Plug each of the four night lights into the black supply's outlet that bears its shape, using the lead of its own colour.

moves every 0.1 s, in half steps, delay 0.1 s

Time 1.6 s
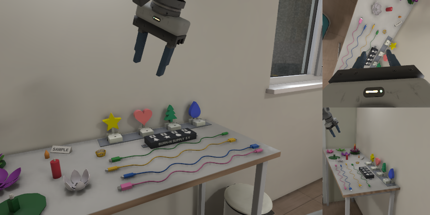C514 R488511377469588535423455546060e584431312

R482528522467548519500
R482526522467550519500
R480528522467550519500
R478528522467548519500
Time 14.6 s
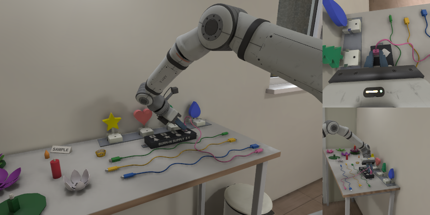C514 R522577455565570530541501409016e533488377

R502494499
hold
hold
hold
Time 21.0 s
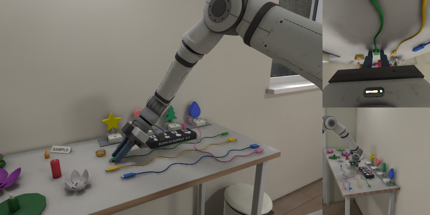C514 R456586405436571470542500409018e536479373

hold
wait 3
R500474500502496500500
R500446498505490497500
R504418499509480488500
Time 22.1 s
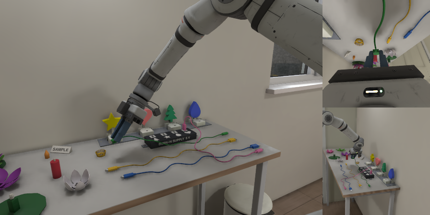C514 R457569406449579467556501417017e538470367

R546464548524490450500
R549482551527498449500
R548492550529502447500
R546500550531506448500
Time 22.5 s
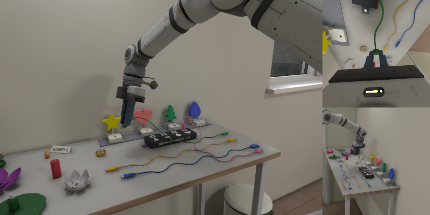C514 R467558416484597479563494422016e536470365

R546504548531508450500
R546506548532510450500
R546508548534512453500
R544512548536514453500
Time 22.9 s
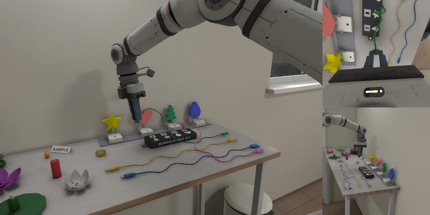C514 R476558426519598501555490417016e530476365

R546518548535514455500
R543532545535512455500
R536548537535510457500
R522554522527506465500
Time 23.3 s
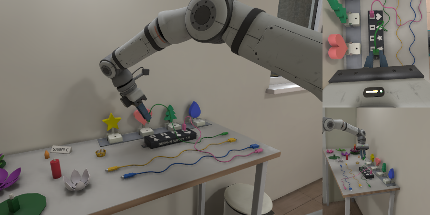C514 R485561436550584521544496410016e523485366

R509548506516502477500
R502528500
R502512499501500496500
hold
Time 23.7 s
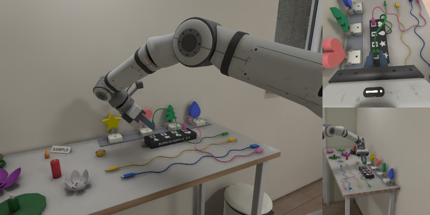C514 R488570439564571530542501409016e518496367

hold
R497508503
R497516505
R499522506
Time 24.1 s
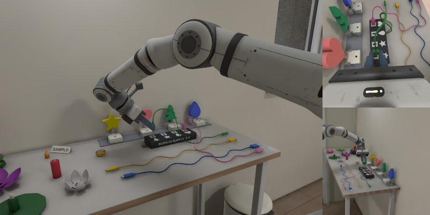C514 R488571439564570530542500409016e517497367

R499520504
R499516504
R498512501
R500508500
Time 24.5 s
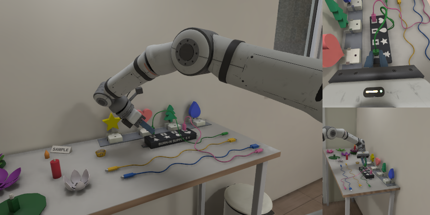C514 R487575440565570530542500409016e516501368

R500508498
R502510500
R502512500
hold
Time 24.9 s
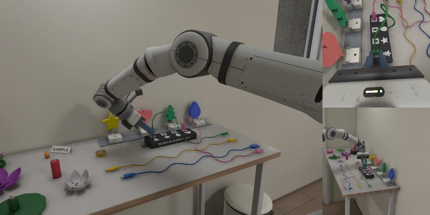C514 R487576440564570530542500409016e516502368

R502510500
hold
hold
hold
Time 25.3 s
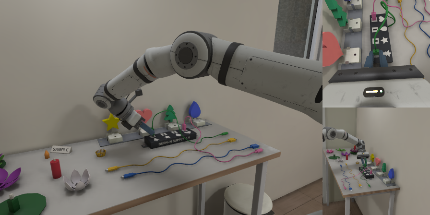C514 R487576440565570530542500409016e516502368

hold
R502514500
R502516500
hold
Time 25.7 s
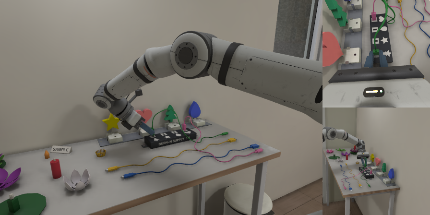C514 R487576440565570530542501409016e516502368

R502514500
R502514500
hold
hold
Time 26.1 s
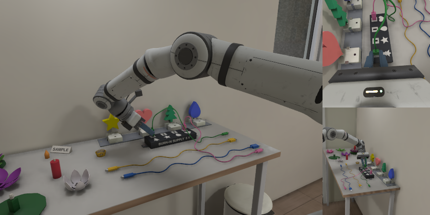C514 R487577440565570530542501409016e516503368

hold
hold
R502518500
R502522500
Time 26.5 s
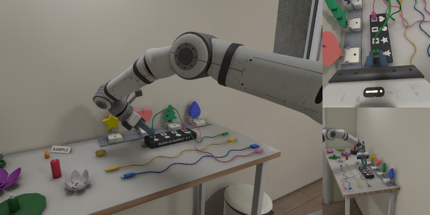C514 R487577440565570530542501409016e516503368

R502526500
R502530500
R504530501
R504528501
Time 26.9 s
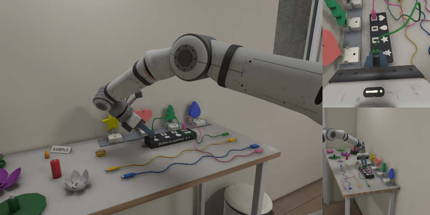C514 R487578440565569530542501409016e516504368

R504530501
hold
hold
hold
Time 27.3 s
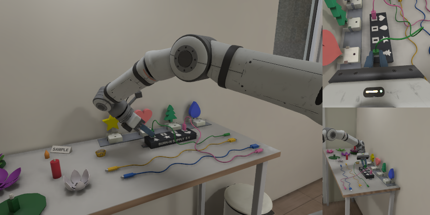C514 R487578440565569531542501409016e515504368

hold
R504520501
R502510500
R502502500
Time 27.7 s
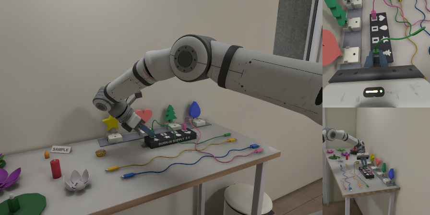C514 R487578440565569531542501409016e515504368

R502496500
hold
hold
hold
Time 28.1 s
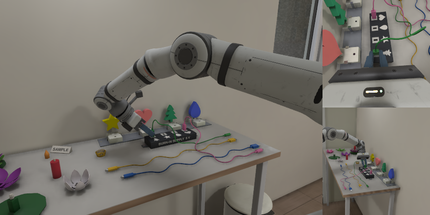C514 R487578440564571530542500409016e516502368

R502496500500502500528
R502498500
R500500498
R497500497
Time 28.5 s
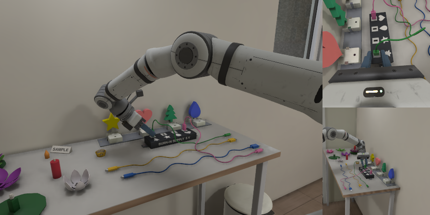C514 R487577441564571529541500409032e516502368

R481482491502496500500
R469458484503490505500
R461426480498474501500
R469406482487460495500
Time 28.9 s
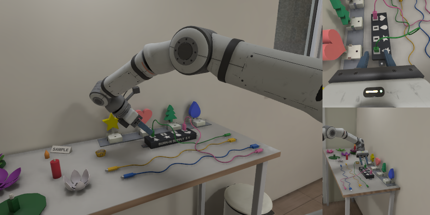C514 R483572438562572533545502411044e516500366

R506412491479454487500
R546432497472454479500
R574458501467456474500
R580476501466458471500
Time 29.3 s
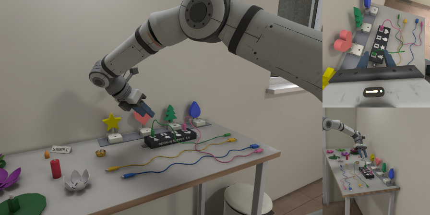C514 R486556437557571541571482432044e520483361

R582488503464460469500
R580492501464460471500
R578494502464460471500
R576496502463460473500
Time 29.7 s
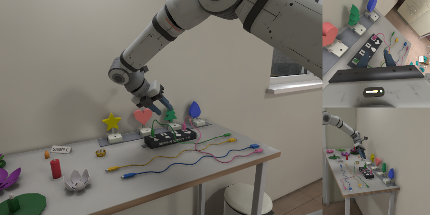C514 R503553437560569540580452463044e529472360

R576498502463460473500
R574498501463460473500
R574498501463460473500
R573498503461460474500
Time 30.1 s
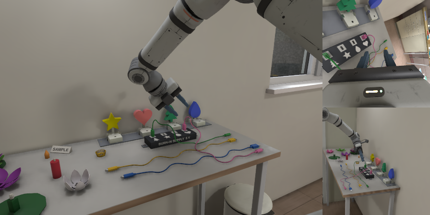C514 R519553437562567540573432501044e537464359

R575500504461460474500
R573500503461460474500
R574502501460460476500
R575504504460460476500
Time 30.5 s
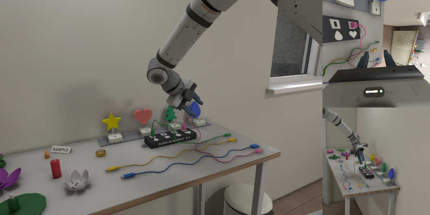C514 R534553438563567539554426540044e545459359

R577506504460460476500
R577508504460460476500
R580510503459462476500
R582514503458462478500
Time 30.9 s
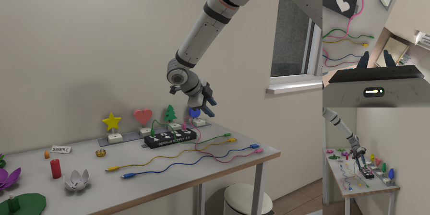C514 R550555438563568538525436572044e553454359

R582522503456462477500
R579532505456462479500
R567548504456464479500
R550562504456464479500
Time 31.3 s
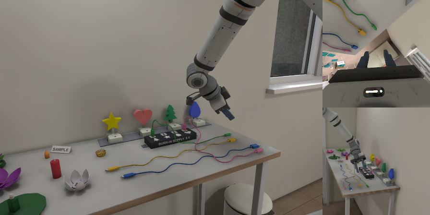C514 R565559439564569535498456590044e560453362

R530576503455462481500
R514582501459462484500
R504572501466468488500
R500554500478478491500
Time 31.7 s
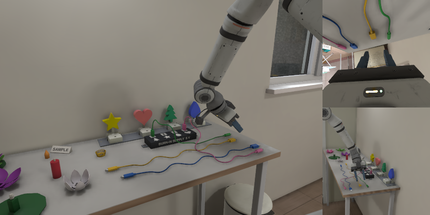C514 R572574440565570530469488594044e560460371

R500528500489488495500
hold
hold
hold
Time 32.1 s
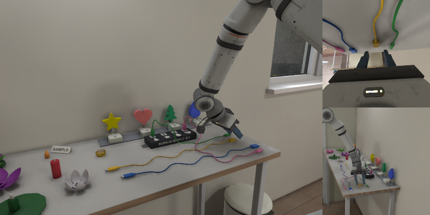C514 R572581440564571529459500591044e558464374

R500500500
R498502500500502500487
R492504498
R490504498
R489504495
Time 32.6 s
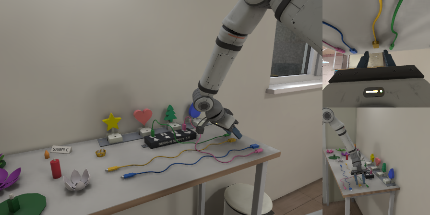C514 R571582440565571529460500591039e557465375

R491504496500502500500
R489506495
R491506496500502500500
R495508497
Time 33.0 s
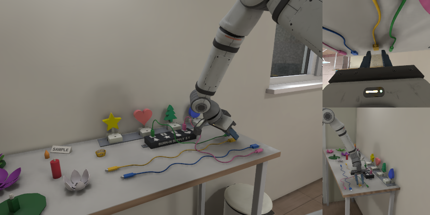C514 R569582439565571528460500592031e556465375

R498510500
R500512500
R500512500
R500512500
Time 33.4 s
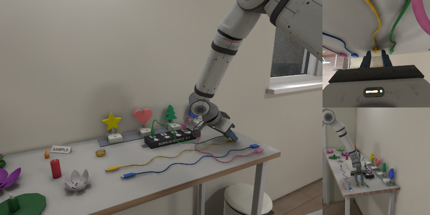C514 R569585439565571528461500592031e555467376

R500510500
R500510500
R500500500
hold
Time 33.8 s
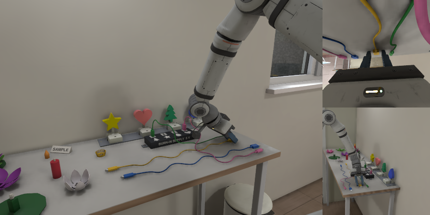C514 R569586439565570528461500592031e554468376

hold
hold
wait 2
R500500498500500500469
hold
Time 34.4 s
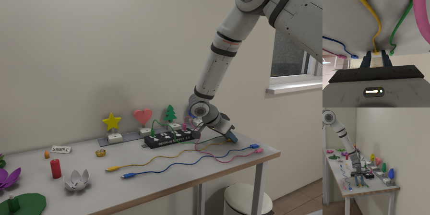C514 R569586439565571528461500592031e554468376

R500500500
hold
hold
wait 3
R500474500506498508500
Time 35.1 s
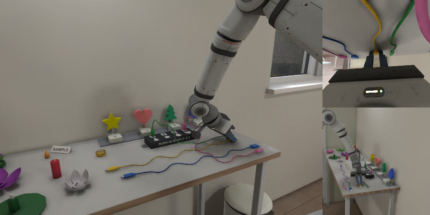C514 R569586438565571528461500592016e554468376

R500446502515496516500
R498420500525494533500
R493412502532492545500
R478416505533490553500
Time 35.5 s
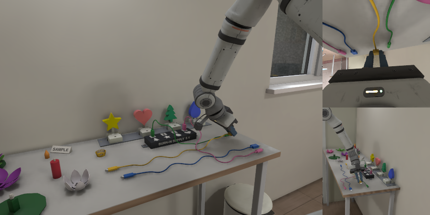C514 R568577439556575536459486590016e560458369

R460428505530488556500
R440448508521488558500
R429462512515486559500
R421476512506484561500
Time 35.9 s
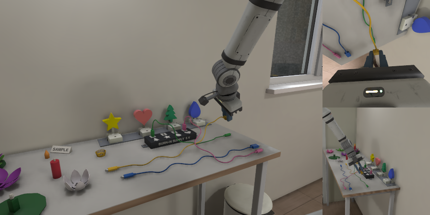C514 R561562439521581555465453581016e571444352

R419484511500484560500
R432492510494486550500
R449498508489490536500
R457500506489490528500
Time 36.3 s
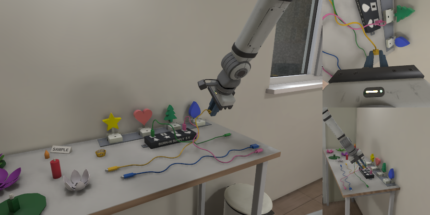C514 R545558441483581556479441578016e576442350

R457498506487490528500
R443500507479488534500
R426500509472484541500
R413502510465478541500
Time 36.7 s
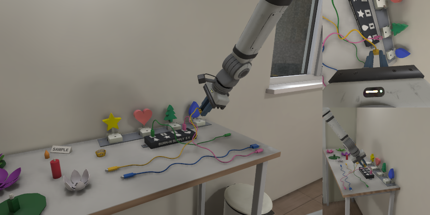C514 R535558442461580546486446583016e576444355

R411504510460474538500
R405506510456468531500
R401510509453466524500
R399526509454464514500
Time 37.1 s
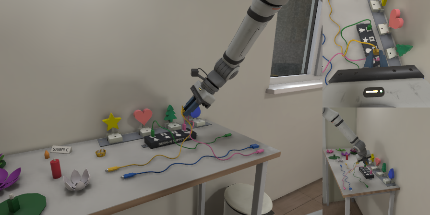C514 R517559444436575514482467593016e573454369

R408542507456462504500
R440554502466472498500
R474552498476486496500
R497530497488496497500
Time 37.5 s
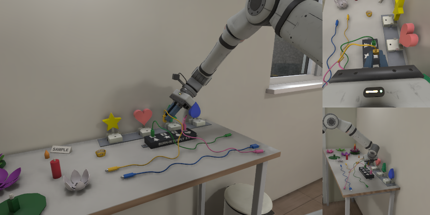C514 R500567446435571475460495592016e564475386

R500512500
hold
hold
hold
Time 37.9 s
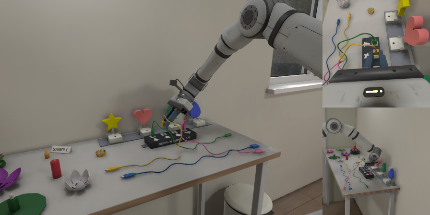C514 R499571446436571470458501591016e562480389

hold
R501506496
R501512494
R500516492
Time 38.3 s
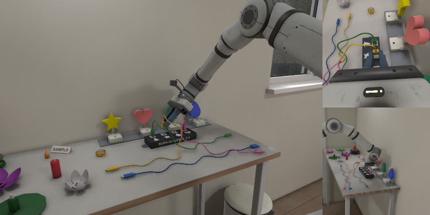C514 R499571446436571471458500591016e562480389

R499516494
R501514496
R500510498
R500508500
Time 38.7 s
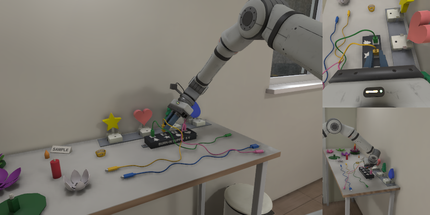C514 R499575444436571471458500591016e562481389

R500510500
R500510500
R500510500
hold
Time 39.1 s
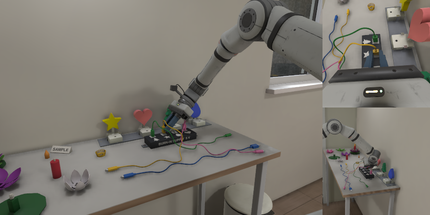C514 R499576444436571471458500591016e562482390

R500508498
hold
hold
hold
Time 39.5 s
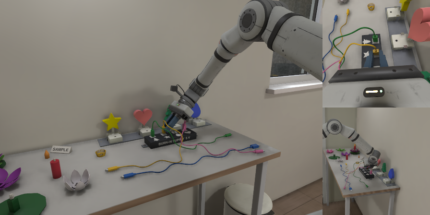C514 R499577444435570471459500591016e562482390

R500510500
R498514500
R498518500
R498520500
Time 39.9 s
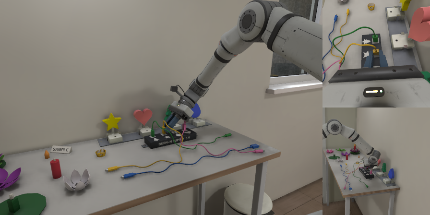C514 R499577444435570470458500591016e562482390

R499520498
R499520498
R497524497
R497528497
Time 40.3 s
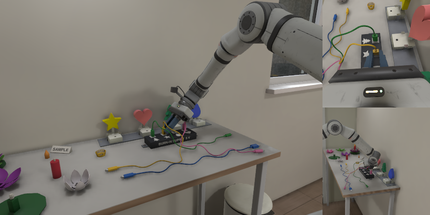C514 R499578444435570471459500591016e562483391

hold
hold
R497528497501500496500
hold
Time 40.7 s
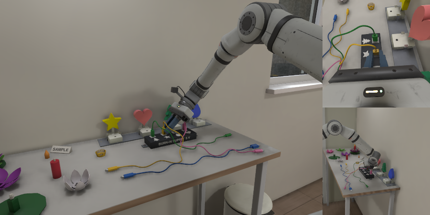C514 R499578444434569470459500591016e562484391

R497522497
R499514498
R499506498
R499498498
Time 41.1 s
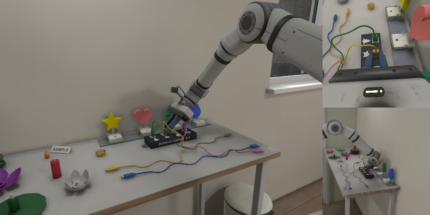C514 R499578444435570471459500591016e562483391

R500496498
R500494498
hold
hold
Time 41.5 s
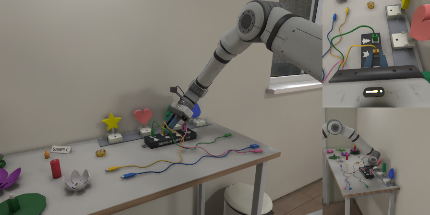C514 R499578444436571471459500591016e562482390

hold
hold
hold
R500494498500500502528
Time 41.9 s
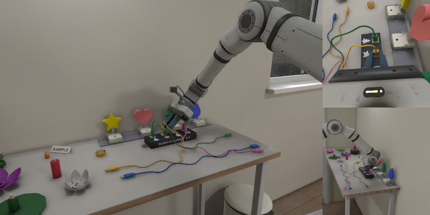C514 R499578444436571471459500591016e562482390

R500496498
R500498498
hold
R503502503
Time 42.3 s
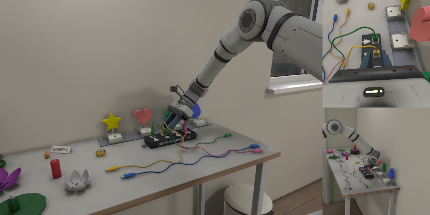C514 R499577444436571471459500591035e562482390

R517482508502504500500
R532460514506508501500
R539430518518512504500
R541408518530518505500
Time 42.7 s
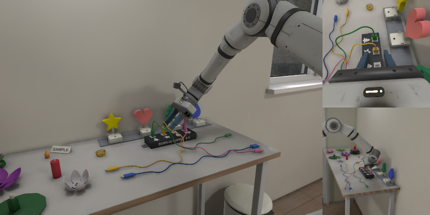C514 R504572446434571475462497593044e564479389

R552408504538524503500
R569424488540528497500
R588452476540530489500
R604472471537532482500
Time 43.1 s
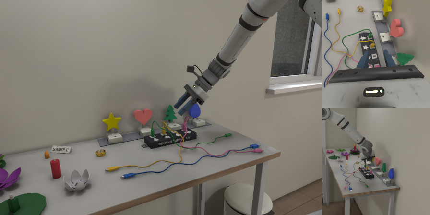C514 R515555446432573507478471593044e573458374

R610488469537532474500
R608494468537530466500
R606498468533526458500
R604500469527524455500
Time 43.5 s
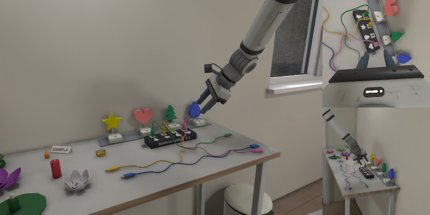C514 R537553440452578540490450586044e580443354

R604504471522522450500
R597506472518520449500
R580506476513516456500
R562508480503512462500
